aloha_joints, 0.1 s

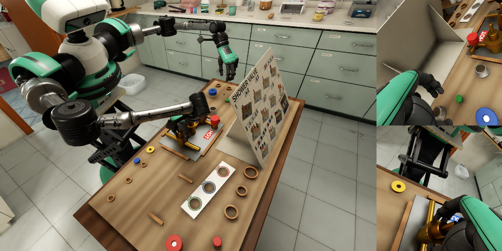R joints 100 27 -98 69 127 -95 -109, 498 -97 74, 0 0 -100, -87 50 0, 40, tips 15 18 125, 24 72 126, 6 72 126, -10 40 66, -21 39 59. L joints 95 62 -80 87 101 -61 -24, 596 272 144, 0 0 -100, -70 71 0, 47, tips 15 -15 124, 23 -77 125, 6 -78 125, -10 -40 66, -21 -39 59. Torso joints 203. Base. Camera 738 -545 604, -30 66 -69, 94 34 -8
[1.657, 1.080, -1.393, 1.512, 1.771, -1.066, -0.422, 0.49, 0.015, -0.015, 0.124, 0.023, -0.077, 0.125, 0.006, -0.078, 0.125, -0.010, -0.040, 0.066, -0.021, -0.039, 0.059, 1.738, 0.478, -1.707, 1.205, 2.221, -1.656, -1.909, 0.41, 0.015, 0.018, 0.125, 0.024, 0.072, 0.126, 0.006, 0.072, 0.126, -0.010, 0.040, 0.066, -0.021, 0.039, 0.059, 0.203, 0.000, 0.000, 0.000]

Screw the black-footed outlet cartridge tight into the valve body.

[1.655, 1.077, -1.395, 1.510, 1.770, -1.063, -0.422, 0.49, 0.016, -0.015, 0.124, 0.023, -0.077, 0.125, 0.006, -0.078, 0.125, -0.010, -0.040, 0.066, -0.021, -0.039, 0.059, 1.743, 0.629, -1.710, 1.375, 2.240, -1.403, -1.579, 0.26, 0.016, 0.024, 0.124, 0.023, 0.068, 0.125, 0.006, 0.069, 0.125, -0.010, 0.040, 0.066, -0.021, 0.039, 0.059, 0.204, 0.000, 0.000, 0.000]
